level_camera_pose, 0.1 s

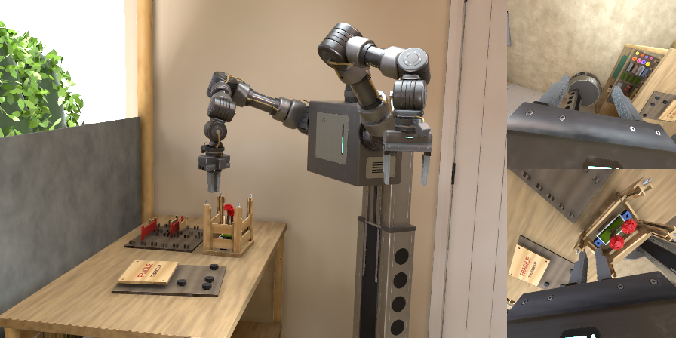R -135 385 2041, -2 100 2, 72 0 69, 16. L 380 235 1419, 1 100 0, -100 1 7, 80. Base. Camera 618, 0 15 99, 100 -2 0
R466596760498600502572500569016 L595559605501600500400501507080 B500500500

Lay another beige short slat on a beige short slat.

R463595763498600503583500555016 L595559605500600500400500507080
